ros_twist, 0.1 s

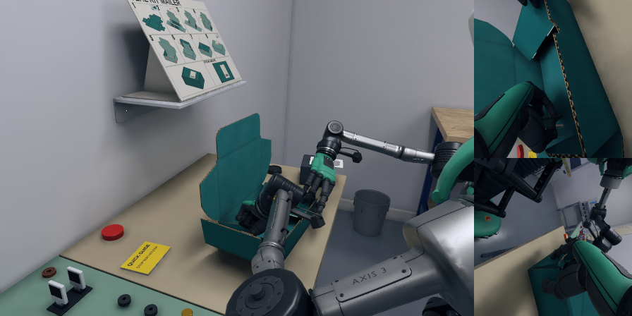R 471 -122 62, 28 42 -87, -70 71 11, 75, tips 18 28 125, 21 89 128, 4 147 109, -13 66 124, -28 70 109. L 514 112 24, 32 38 -87, -60 79 13, 0, tips 11 -35 108, 20 -48 107, 6 -46 63, -10 -43 55, -22 -42 51. Base. Camera 66 636 521, 63 -69 -37, -74 -68 1

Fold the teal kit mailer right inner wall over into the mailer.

right_twist: {linear: {x: -0.002, y: -0.004, z: -0.011}, angular: {x: -0.21, y: 0.25, z: -0.08}}
right_gripper: {position: 0.075}
right_thumb: {thumb_x: 0.000, thumb_y: 0.000, thumb_z: 0.000}
right_index: {index_x: 0.000, index_y: 0.000, index_z: 0.000}
right_middle: {middle_x: 0.000, middle_y: 0.000, middle_z: 0.000}
right_ring: {ring_x: 0.000, ring_y: 0.000, ring_z: 0.000}
right_little: {little_x: 0.000, little_y: 0.000, little_z: 0.000}
left_twist: {linear: {x: 0.000, y: 0.000, z: 0.000}, angular: {x: 0.00, y: 0.00, z: 0.00}}
left_gripper: {position: 0.000}
left_thumb: {thumb_x: 0.000, thumb_y: 0.000, thumb_z: 0.000}
left_index: {index_x: 0.000, index_y: 0.000, index_z: 0.000}
left_middle: {middle_x: 0.000, middle_y: 0.000, middle_z: 0.000}
left_ring: {ring_x: 0.000, ring_y: 0.000, ring_z: 0.000}
left_little: {little_x: 0.000, little_y: 0.000, little_z: 0.000}
cmd_vel: {linear: {x: 0.000, y: 0.000}, angular: {z: 0.00}}
